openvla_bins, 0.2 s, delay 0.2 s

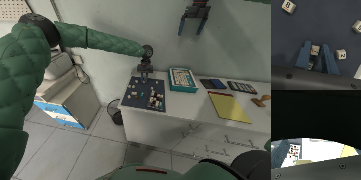R 327 -348 550, 0 71 70, 99 -8 8, 110. L 67 -72 699, -2 84 54, -99 -8 8, 21. Camera 466, 0 -71 -70

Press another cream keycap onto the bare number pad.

128 128 128 128 128 128 255 128 125 125 128 128 128 23
